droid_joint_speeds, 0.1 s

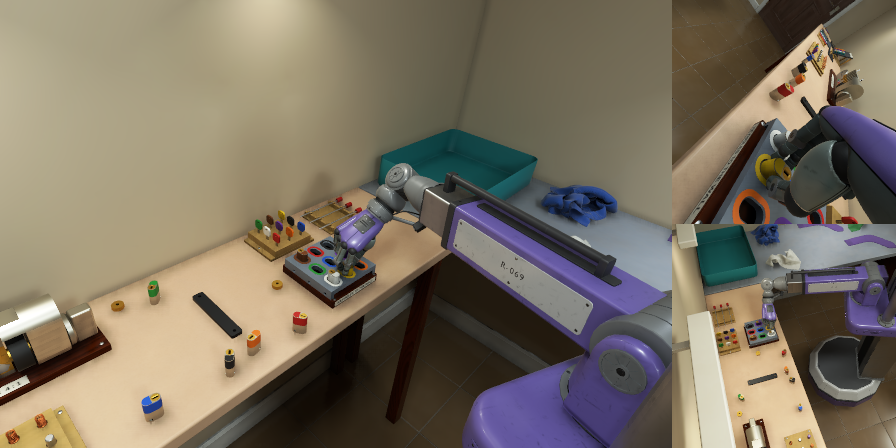R joints -7 88 59 42 -87 -113, 571 193 63, 21 14 -97, -39 92 4, 12, tips 15 34 122, 24 61 123, 7 60 123, -8 28 65, -17 31 57. Torso joints 644. Base. Camera -134 577 684, 76 -37 -54, -39 -92 8

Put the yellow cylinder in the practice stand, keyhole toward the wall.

[0.00, -0.01, 0.004, 0.00, 0.01, -0.01, 0.88, -0.005, -0.046, 0.015, 0.001, 0.025, 0.005, 0.000, 0.025, 0.010, 0.000, 0.000, 0.000, 0.000, 0.000, 0.000, 0.000, 0.000, 0.000, 0.00]
